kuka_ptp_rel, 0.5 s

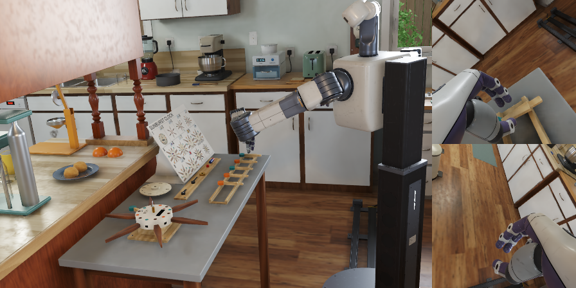R joints 89 71 -92 127 55 -68 63, 499 -270 1016, 0 0 -100, 100 1 0, 17, tips 15 31 124, 24 63 126, 6 64 125, -10 40 66, -21 39 60. L joints 57 39 -70 80 79 -49 -22, 617 147 854, 0 0 -100, -58 82 0, 25, tips 15 -27 124, 23 -66 126, 7 -67 126, -10 -40 66, -22 -39 60. Torso joints 729. Base. Camera -1082 1573 1593, 77 -56 -30, -60 -79 -8

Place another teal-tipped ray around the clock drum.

R: PTP_REL {A1 0.00, A2 0.05, A3 0.00, A4 0.04, A5 -0.01, A6 0.01, A7 0.00}
R: GRIP(17.6)
L: PTP_REL {A1 -1.84, A2 -1.15, A3 0.03, A4 -2.89, A5 0.67, A6 1.66, A7 -3.33}
L: GRIP(24.9)
